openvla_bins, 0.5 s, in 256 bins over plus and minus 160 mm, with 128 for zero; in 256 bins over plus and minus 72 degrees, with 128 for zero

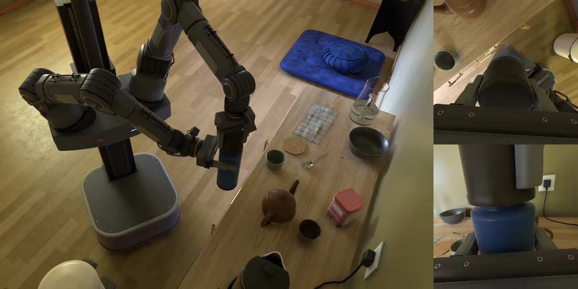R 63 47 1139, 95 26 -16, -30 71 -64, 72. L 49 -10 1082, -5 66 75, -94 22 -26, 72. Camera 1062, 5 -66 -75

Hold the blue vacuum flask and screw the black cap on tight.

128 127 129 129 125 125 143 128 128 128 125 180 187 144
